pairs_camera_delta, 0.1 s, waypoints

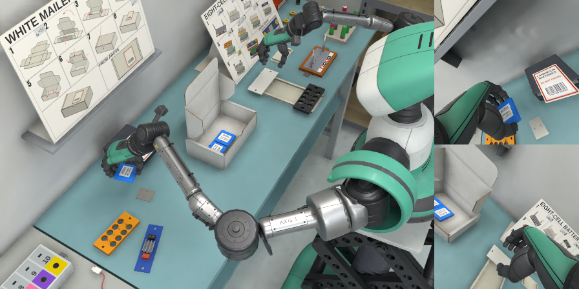R 181 -269 1625, 2 66 75, -93 -27 26, 37, tips 15 21 124, 21 72 125, 4 73 125, -13 73 121, -27 75 109. L -251 66 1382, 0 66 75, 96 21 -19, 49, tips 15 -14 124, 21 -78 126, 4 -78 125, -13 -78 122, -28 -73 109. Base. Camera 2062, -1 -66 -75

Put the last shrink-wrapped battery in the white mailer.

R: position x=+0 y=+0 z=-1 rotation rx=+0.1 ry=-0.3 rz=-0.4 grip=-1 thumb thumb_x=+0 thumb_y=+0 thumb_z=+0 index index_x=+0 index_y=+0 index_z=+0 middle middle_x=+0 middle_y=+0 middle_z=+0 ring ring_x=+0 ring_y=+0 ring_z=+0 little little_x=+0 little_y=+0 little_z=+0 | L: position x=+75 y=-2 z=-5 rotation rx=+0.4 ry=+9.8 rz=+9.9 grip=-14 thumb thumb_x=+0 thumb_y=-18 thumb_z=-3 index index_x=+0 index_y=+10 index_z=-1 middle middle_x=+0 middle_y=+6 middle_z=-1 ring ring_x=+0 ring_y=+2 ring_z=+0 little little_x=+0 little_y=+0 little_z=+0 | base forward=+0 left=+0 turn_left=+0.0
